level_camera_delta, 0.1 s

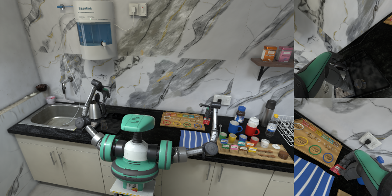R 515 836 1279, -5 100 5, 22 -4 98, 1, tips 16 38 124, 24 54 126, 7 54 126, -10 42 57, -22 41 52. L -368 703 1380, 0 100 0, -18 0 -98, 96, tips 15 12 123, 21 -106 124, 4 -106 125, -13 -107 122, -28 -104 102. Base. Camera 1010, 0 45 89, 100 1 0

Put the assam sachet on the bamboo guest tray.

R460506544502499502499t500507497i499497499m499497498r500500500l501500500 L500500500 B500500500
